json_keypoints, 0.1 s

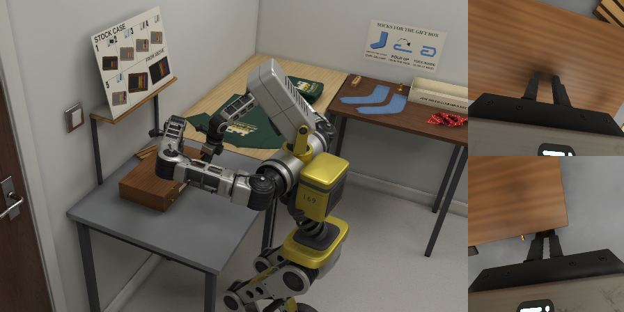R 469 -75 44, 21 4 -98, 18 -98 0, 12. L 538 93 91, 21 4 -98, 18 -98 0, 26. Base. Camera -529 1288 1199, 45 -71 -55, -82 -57 6
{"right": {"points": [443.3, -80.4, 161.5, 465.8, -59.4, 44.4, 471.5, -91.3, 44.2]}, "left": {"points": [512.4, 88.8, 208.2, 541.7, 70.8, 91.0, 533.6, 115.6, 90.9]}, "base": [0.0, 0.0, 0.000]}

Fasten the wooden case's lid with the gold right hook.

{"right": {"points": [443.8, -78.2, 168.5, 466.8, -59.6, 51.3, 471.6, -86.7, 51.2]}, "left": {"points": [512.9, 89.3, 195.4, 541.1, 71.4, 78.0, 533.0, 116.2, 78.0]}, "base": [-0.1, 0.0, 0.000]}
